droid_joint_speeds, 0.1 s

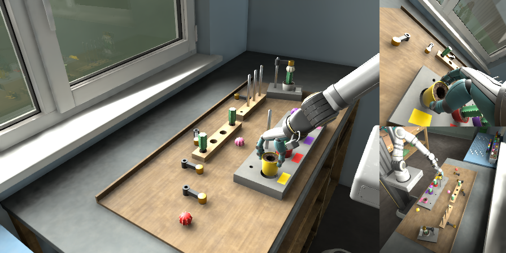R joints -103 29 -62 130 -22 19 84, 381 205 90, -1 0 -100, 96 -26 -1, 42, tips 12 12 105, 20 66 106, 5 67 105. Torso joints 536. Base. Camera 149 877 615, 51 -69 -52, -82 -57 -5

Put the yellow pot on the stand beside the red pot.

[0.13, 0.18, 0.15, 0.00, 0.08, -0.16, 0.03, 0.66, 0.000, 0.000, 0.000, 0.000, 0.000, 0.000, 0.000, 0.000, 0.000, 0.000, 0.000, 0.000, 0.00]
